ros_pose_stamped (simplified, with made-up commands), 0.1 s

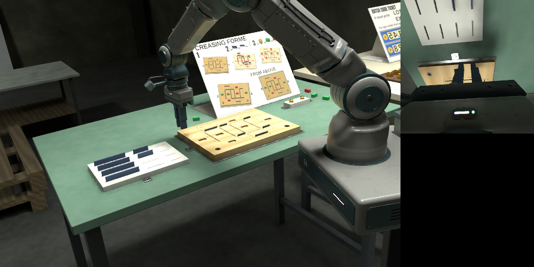R 485 -306 78, 0 0 -100, 36 -93 0, 16. Base. Camera 554 857 517, -10 -92 -38, -98 15 -10
pose: {position: {x: 0.4845, y: -0.3059, z: 0.0776}, orientation: {x: -0.983, y: -0.184, z: -0.001, w: 0.001}}
gripper: {position: 0.0158}
base: {forward: 0.0000, left: 0.0000, turn_left: 0.000}

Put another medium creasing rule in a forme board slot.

pose: {position: {x: 0.5325, y: -0.2792, z: 0.0773}, orientation: {x: -0.983, y: -0.184, z: -0.002, w: 0.001}}
base: {forward: -0.0001, left: 0.0000, turn_left: 0.000}
